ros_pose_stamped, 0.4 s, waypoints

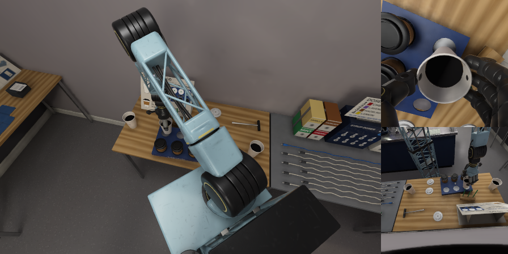R 673 -17 171, 1 0 -100, 94 -35 1, 75, tips 0 -51 176, 30 39 177, 0 48 178, -30 40 177. Base. Camera 1 169 1176, 47 -26 -84, -49 -87 0
pose: {position: {x: 0.6729, y: -0.0169, z: 0.1713}, orientation: {x: 0.820, y: 0.572, z: 0.003, w: 0.003}}
gripper: {position: 0.0752}
thumb: {thumb_x: 0.0000, thumb_y: -0.0506, thumb_z: 0.1758}
index: {index_x: 0.0303, index_y: 0.0394, index_z: 0.1773}
middle: {middle_x: 0.0000, middle_y: 0.0479, middle_z: 0.1782}
ring: {ring_x: -0.0303, ring_y: 0.0403, ring_z: 0.1774}
base: {forward: 0.0000, left: 0.0000, turn_left: 0.000}

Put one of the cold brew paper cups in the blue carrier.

pose: {position: {x: 0.6773, y: -0.0030, z: 0.1477}, orientation: {x: 0.818, y: 0.576, z: 0.002, w: -0.001}}
gripper: {position: 0.0604}
thumb: {thumb_x: 0.0000, thumb_y: -0.0468, thumb_z: 0.1751}
index: {index_x: 0.0303, index_y: 0.0391, index_z: 0.1772}
middle: {middle_x: 0.0000, middle_y: 0.0413, middle_z: 0.1774}
ring: {ring_x: -0.0303, ring_y: 0.0400, ring_z: 0.1773}
base: {forward: 0.0003, left: 0.0000, turn_left: 0.000}
